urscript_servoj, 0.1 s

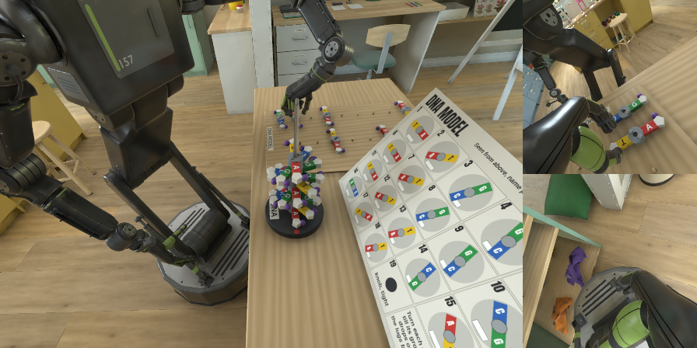R joints -34 18 -16 75 69 -20 39, 121 -143 545, 10 87 -48, 43 -47 -77, 96, tips 15 -12 123, 21 106 124, 4 106 125, -13 107 122, -28 104 102. L joints 88 63 -118 96 117 -82 -121, 316 333 864, -4 7 -100, 84 54 1, 29, tips 15 -24 124, 23 -68 125, 6 -69 126, -10 -40 66, -21 -39 60. Torso joints 462. Base. Camera 620 -331 1307, -41 57 -71, 85 52 -8
servoj([-0.5945, 0.3115, -0.2842, 1.3087, 1.2051, -0.3435, 0.6821]) # right
rq_move(0) # right
set_thumb([0.015, -0.012, 0.123]) # right
set_index([0.021, 0.106, 0.124]) # right
set_middle([0.004, 0.106, 0.125]) # right
set_ring([-0.013, 0.107, 0.122]) # right
set_little([-0.028, 0.104, 0.102]) # right
servoj([1.5289, 1.0924, -2.0526, 1.6824, 2.0472, -1.4287, -2.1192]) # left
rq_move(177) # left
set_thumb([0.015, -0.024, 0.124]) # left
set_index([0.023, -0.068, 0.125]) # left
set_middle([0.006, -0.069, 0.126]) # left
set_ring([-0.010, -0.040, 0.066]) # left
set_little([-0.021, -0.039, 0.060]) # left
set_torso([0.462])
set_base([0.000, 0.000, 0.0000])

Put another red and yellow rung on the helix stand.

servoj([-0.5946, 0.3112, -0.2840, 1.3089, 1.2036, -0.3437, 0.6832]) # right
servoj([1.5067, 1.0855, -2.0536, 1.6678, 2.0413, -1.4126, -2.1314]) # left
rq_move(178) # left
set_thumb([0.015, -0.025, 0.124]) # left
set_ring([-0.010, -0.040, 0.065]) # left
set_base([0.000, 0.000, -0.0001])
